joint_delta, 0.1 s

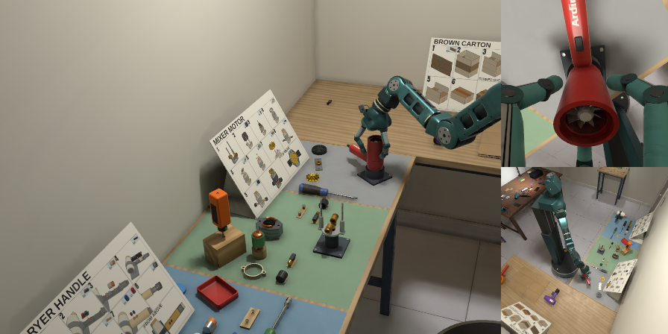R joints 51 35 73 32 -84 127, 451 -373 112, 0 0 -100, -100 -9 1, 63, tips 0 -39 152, 35 20 153, -34 20 152. Torso joints 702. Base. Camera 427 1411 1134, 22 -83 -52, -97 -21 -8

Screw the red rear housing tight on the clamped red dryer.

R513557390570397273502t500498500i501501500m499501500 B500500500
